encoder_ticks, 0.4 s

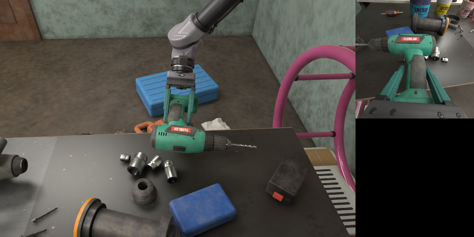R joints 123 64 9 78 -116 -75 -114, 89 -737 912, 74 -14 -66, -19 -98 -1, 56. Camera 681 -781 1459, -74 6 -68, 7 100 1
3442,2772,2151,2933,731,1197,753,56

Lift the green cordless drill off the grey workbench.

3458,2774,2148,3001,700,1167,662,47
